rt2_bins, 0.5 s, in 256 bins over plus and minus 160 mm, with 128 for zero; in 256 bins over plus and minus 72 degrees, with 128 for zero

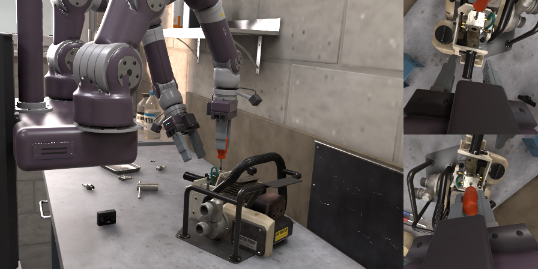R 431 7 1125, 0 -1 -100, 70 71 -1, 25. L 391 98 1073, 22 -53 -82, -92 -38 0, 50. Base. Camera -171 -1049 1394, 44 87 -20, 89 -44 5

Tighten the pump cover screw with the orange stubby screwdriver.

0 129 129 128 128 128 128 255 128 128 128 128 128 128 120 128 128 128
